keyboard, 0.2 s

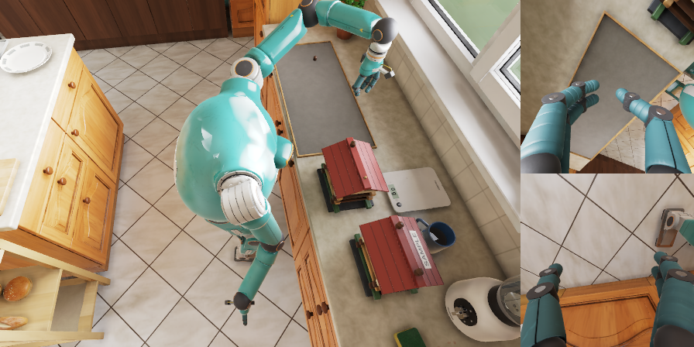R -73 1452 121, 1 100 1, -2 0 100, 126, tips 0 -75 146, 12 74 147, -12 74 147. L 376 740 789, 2 100 2, -79 3 -61, 23, tips 0 21 146, 12 -19 147, -12 -20 147. Base. Camera 1866, 0 86 50, 100 0 0

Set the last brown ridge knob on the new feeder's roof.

L> a7 f18 w51 q3 x1
